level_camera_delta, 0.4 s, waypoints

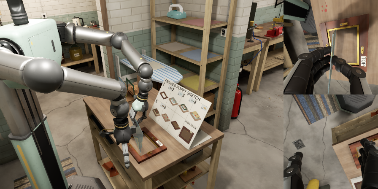R -113 677 701, -1 100 0, -21 0 98, 126, tips 0 -75 145, 23 74 147, 0 74 147, -23 74 147. L -70 718 977, -27 96 -7, 92 28 29, 0, tips 0 9 144, 23 -5 146, 0 -5 146, -23 -5 147. Base. Camera 878, -3 48 87, 100 5 0

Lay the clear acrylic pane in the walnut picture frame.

R500500500500500500500 L496518499499498498500t500482491i500510496m500510495r500510495 B500500500
